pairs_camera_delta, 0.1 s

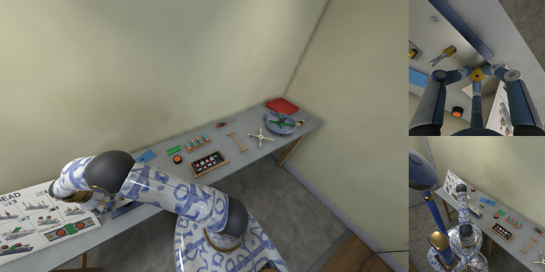R -471 333 660, 2 63 78, -73 54 -42, 23, tips 0 -18 146, 17 9 145, -17 10 146. Base. Camera 804, 0 -67 -74

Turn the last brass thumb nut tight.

position x=-1 y=+0 z=-1 rotation rx=+0.5 ry=+17.1 rz=+21.6 grip=-15 thumb thumb_x=+0 thumb_y=+10 thumb_z=-5 index index_x=-13 index_y=-6 index_z=-7 middle middle_x=+13 middle_y=-7 middle_z=-7
